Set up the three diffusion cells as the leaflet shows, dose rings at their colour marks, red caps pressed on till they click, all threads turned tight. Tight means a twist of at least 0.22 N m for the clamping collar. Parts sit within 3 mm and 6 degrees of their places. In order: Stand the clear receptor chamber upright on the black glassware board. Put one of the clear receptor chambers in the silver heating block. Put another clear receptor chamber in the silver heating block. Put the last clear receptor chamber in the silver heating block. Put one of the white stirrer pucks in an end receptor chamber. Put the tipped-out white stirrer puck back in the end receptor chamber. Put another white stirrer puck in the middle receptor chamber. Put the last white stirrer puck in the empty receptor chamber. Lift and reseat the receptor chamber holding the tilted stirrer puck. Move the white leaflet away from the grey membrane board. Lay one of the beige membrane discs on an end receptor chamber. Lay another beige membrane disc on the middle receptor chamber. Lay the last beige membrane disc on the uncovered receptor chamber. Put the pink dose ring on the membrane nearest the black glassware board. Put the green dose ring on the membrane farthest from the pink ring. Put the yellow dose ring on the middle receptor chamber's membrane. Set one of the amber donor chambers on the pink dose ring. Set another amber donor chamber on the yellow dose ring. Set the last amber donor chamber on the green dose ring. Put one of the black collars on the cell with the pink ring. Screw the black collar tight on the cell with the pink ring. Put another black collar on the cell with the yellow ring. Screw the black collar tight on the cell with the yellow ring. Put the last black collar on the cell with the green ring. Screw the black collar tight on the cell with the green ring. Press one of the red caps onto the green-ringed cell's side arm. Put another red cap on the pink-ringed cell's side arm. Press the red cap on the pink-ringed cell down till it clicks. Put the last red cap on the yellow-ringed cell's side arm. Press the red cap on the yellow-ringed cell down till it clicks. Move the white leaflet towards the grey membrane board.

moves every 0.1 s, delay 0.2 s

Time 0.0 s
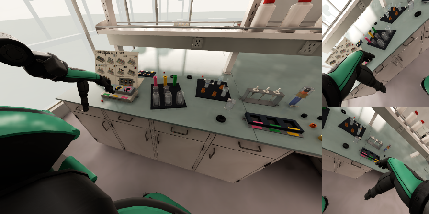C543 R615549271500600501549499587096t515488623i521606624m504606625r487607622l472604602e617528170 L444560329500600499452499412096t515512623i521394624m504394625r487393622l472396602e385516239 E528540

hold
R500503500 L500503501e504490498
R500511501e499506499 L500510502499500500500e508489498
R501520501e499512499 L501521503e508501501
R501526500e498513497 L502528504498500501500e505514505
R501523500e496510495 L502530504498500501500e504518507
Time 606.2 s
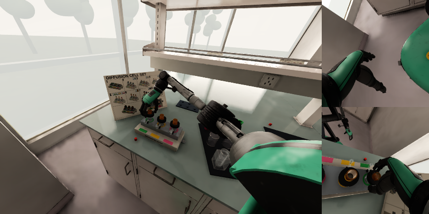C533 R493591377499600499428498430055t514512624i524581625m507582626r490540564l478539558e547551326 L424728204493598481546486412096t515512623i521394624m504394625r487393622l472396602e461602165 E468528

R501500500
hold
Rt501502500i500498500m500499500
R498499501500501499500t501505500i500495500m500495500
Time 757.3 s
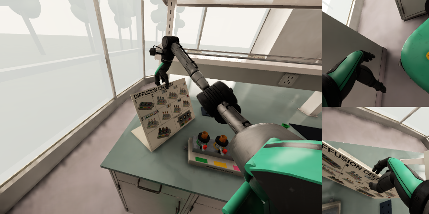C533 R512557393531591471440542568033t515522624i524570625m506570625r490541566l479539559e551538328 L424727204493598481546486412096t515512623i521394624m504394625r487393622l472396602e462601164 E468528

Rt500505500i500495500m500495500
Rt500505500i500495500m500495500
Rt500505500i500495500m500495500
Rt500505500i500494500m500495500
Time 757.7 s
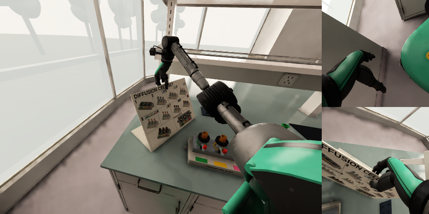C533 R512557393531591471440542568020t515528625i524563626m506563625r490541566l479539559e551538328 L424727204493598481546486412096t515512623i521394624m504394625r487393622l472396602e462601164 E468528

Rt500505500i500494500m500495500
Rt500505500i500494500m500495500
Rt500505500i500494500m500494500
Rt500505500i500495500m500495500
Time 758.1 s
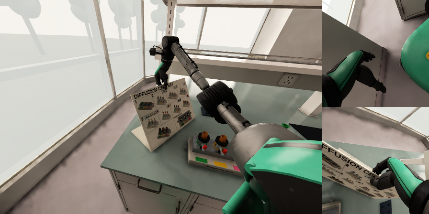C533 R512557393531591471440542568009t515533625i524557626m506557626r490541566l479539559e551538328 L424727204493598481546486412096t515512623i521394624m504394625r487393622l472396602e462601164 E468528

Rt500505499m500500499
Rt500506498i499496498m500496498
Rt501516493i497491496m499491495r500500498l500501498
Rt503525489i496486494m498486493r500500497l501500497
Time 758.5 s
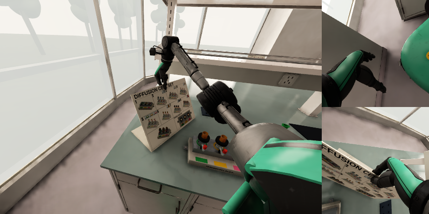C533 R512557393531591471440542568000t515538625i524552626m507554626r490541566l479539559e551538328 L424727204493598481546486412096t515512623i521394624m504394625r487393622l472396602e462601164 E468528

Rt503527487i496486493m498486492r500500497l501500497
R501498499r500500497l501501497
R506495495502500502500r500500497l501501498e515504499
R511491489504499505500m498487493l500500498
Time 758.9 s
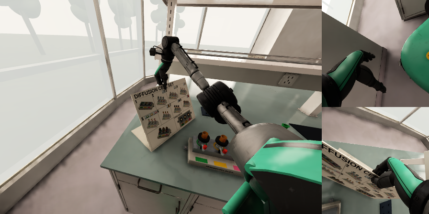C533 R512557393531591471440542568000t515539624i523551625m506552625r490541562l479539556e551538328 L424727204493598481546486412096t515512623i521394624m504394625r487393622l472396602e462601164 E468528

R518487483507500508500t503526488r500501497l500500498
R522484478509500509500
R525483476509500510500
R524483476508500510500i498486494r500501498l500501499
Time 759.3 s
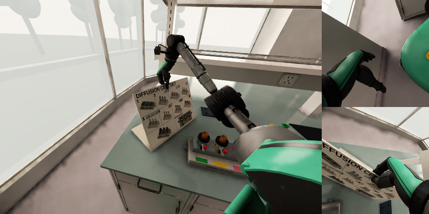C533 R517554389523595478437532571000t514539624i522551625m501551625r490541559l479540553e566545326 L424727204493598481546486412096t515512623i521394624m504394625r487393622l472396602e462601164 E468528

R520481479507500508500
R515478483506500506500
R509478490t503526488i496485493r500501498l500501499
R504482497
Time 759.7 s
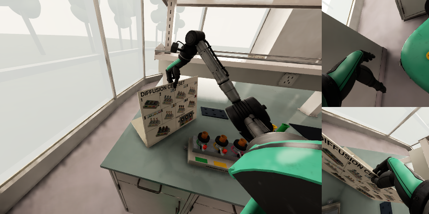C533 R524548381513599489434517573000t515539624i523552626m502550625r490542557l478541552e578548321 L424727204493598481546486412096t515512623i521394624m504394625r487393622l472396602e462601164 E468528

R500488500
R499495500500500500500t503526488i503483493
hold
Rt500525488m503491494
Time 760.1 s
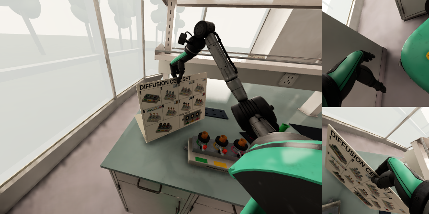C533 R527541379510599492433513574000t515540624i516553625m502549624r490543556l478542551e580546321 L424727204493598481546486412096t515512623i521394624m504394625r487393622l472396602e462601164 E468528

hold
Rt497526488
R500497500500501500500
R501495500500503501500
